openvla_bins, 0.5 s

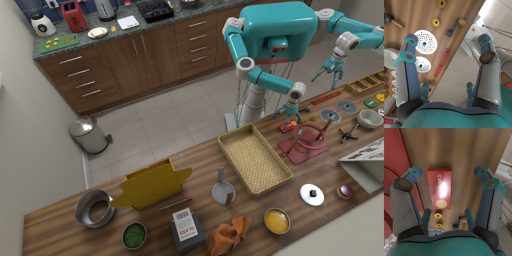R 537 -47 1185, 9 63 77, 36 -74 57, 116, tips 0 -65 123, 65 0 123, 0 65 123, -65 0 123. L 719 -262 1108, 6 60 80, -100 8 2, 126, tips 0 73 123, 73 0 123, 0 -73 123, -73 0 123. Base. Camera 1870, -6 -60 -80

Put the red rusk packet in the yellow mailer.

149 130 125 121 130 127 234 128 128 128 128 128 128 128 128 128 128 128 128 128 128 128 128 128 128 255 128 128 128 128 128 128 128 128 128 128 128 128 128 128 128
